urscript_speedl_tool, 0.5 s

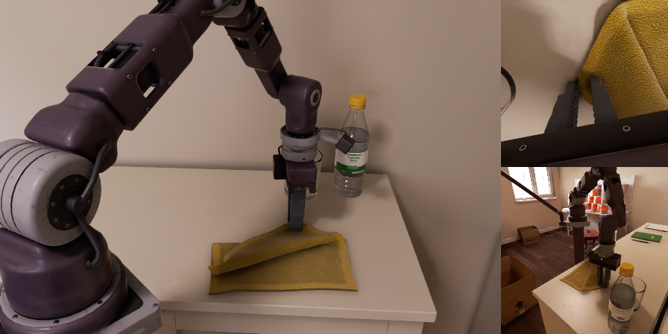R 85 544 747, 0 100 0, 4 0 -100, 19. Camera 1359, 0 50 87, 100 0 0

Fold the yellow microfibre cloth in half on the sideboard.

speedl(in_tool([0.011, 0.031, -0.069, 0.04, -0.01, -0.19]), a=5)
rq_move(244)
